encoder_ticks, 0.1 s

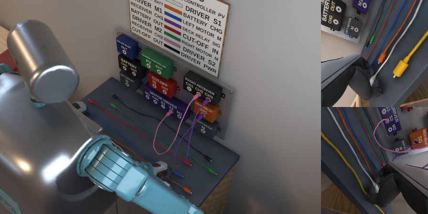R joints 28 37 -86 113 -13 -93 76, 316 -194 1, 3 -37 -93, 100 0 3, 10, tips 18 29 106, 17 65 108, 6 43 74. L joints -13 40 -29 115 -18 -63 43, 332 323 -1, 5 37 -93, -100 4 -4, 10, tips 17 -29 107, 18 -65 108, 6 -44 74. Torso joints 451. Base. Camera -295 -671 1308, 52 42 -74, 64 -77 0
2365,2469,1072,3338,1898,988,2916,10,18,29,106,17,65,108,6,43,74,1905,2507,1718,3353,1844,1334,2538,10,17,-29,107,18,-65,108,6,-44,74,451,0,0,2048

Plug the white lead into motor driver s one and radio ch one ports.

2364,2467,1071,3333,1896,991,2917,10,18,29,106,18,65,108,6,43,74,1911,2503,1717,3345,1845,1338,2536,10,17,-29,107,18,-65,108,6,-44,74,451,0,0,2048
